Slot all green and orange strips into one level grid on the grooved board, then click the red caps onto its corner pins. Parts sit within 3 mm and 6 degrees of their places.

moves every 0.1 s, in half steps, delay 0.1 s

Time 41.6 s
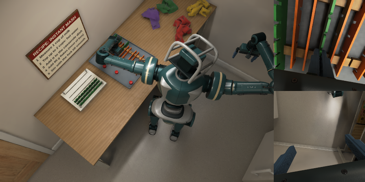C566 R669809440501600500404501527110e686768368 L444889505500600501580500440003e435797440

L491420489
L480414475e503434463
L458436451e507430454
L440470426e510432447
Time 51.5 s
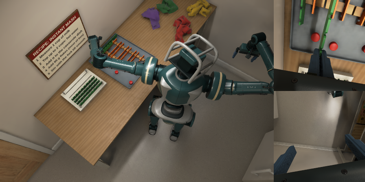C566 R669809440501600500404501527110e686768368 L409870489500600501580501440003e434785425

L438498407
L439498406
L440498408
L440498408500502500500
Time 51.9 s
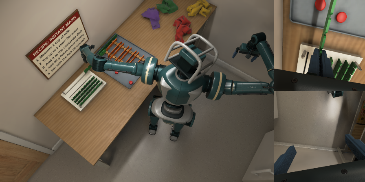C566 R669809440501600500404501527110e686768368 L395870469500600501580501440003e435779415

L440500408e501510460
L440500408e498516463
L440498408e498518471
L439498409e499522475
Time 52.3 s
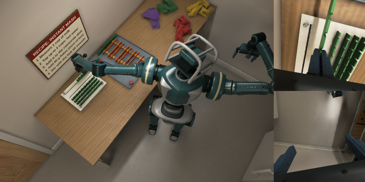C566 R669809440501600500404501527110e686768368 L382870449500600501579501439003e435781407

L440502410e496532479
L442508411
L454520430
L473534460498502501500
